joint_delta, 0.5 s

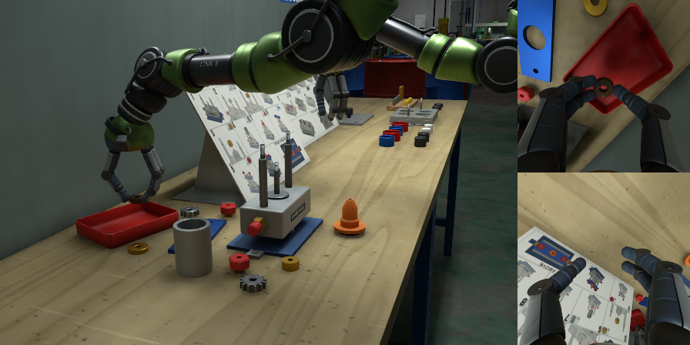R joints -11 16 99 -24 -83 -144, 602 -168 174, -1 0 -100, -87 49 1, 51, tips 0 -35 145, 12 33 147, -12 33 147. L joints 4 35 51 -26 -56 -135, 717 309 70, -2 -1 -100, 76 65 -2, 23, tips 0 21 145, 12 -19 147, -12 -18 147. Torso joints 719. Base. Camera -89 862 365, 64 -72 -26, -75 -66 -3

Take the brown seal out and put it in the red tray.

R500500500500500500501t500500500i500500500m500500500 L503527440486537516485t500496499i500505499m500505499 B500500500
